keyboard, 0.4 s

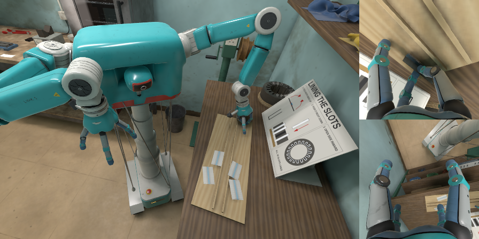R -196 420 322, 0 100 0, 95 0 31, 126, tips 0 -73 123, 72 0 123, 0 72 123, -72 0 123. L 382 681 663, 35 93 -14, -88 37 29, 0, tips 0 4 122, 75 0 122, 0 -5 123, -76 0 122. Base. Camera 1605, 2 71 71, 100 -3 0

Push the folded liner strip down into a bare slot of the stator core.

L> d3 w1 i4 j11
